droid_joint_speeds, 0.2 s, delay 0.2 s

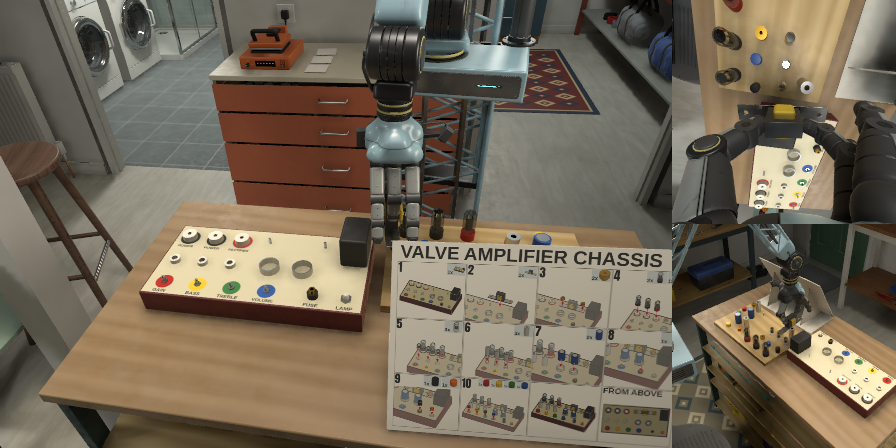R joints -2 28 0 116 0 34 -15, 645 0 195, 3 1 -100, 96 29 3, 43, tips 0 -34 175, 30 99 175, 0 32 177, -30 99 175. Torso joints 557. Base. Camera 1363 160 708, -74 -29 -61, -33 94 -5

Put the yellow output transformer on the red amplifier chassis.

[0.00, 0.00, -0.18, 0.00, 0.16, 0.01, 0.43, 0.82, 0.000, 0.000, 0.000, 0.000, 0.000, 0.000, 0.000, 0.000, 0.000, 0.000, 0.000, 0.000, 0.000, 0.000, 0.000, 0.00]
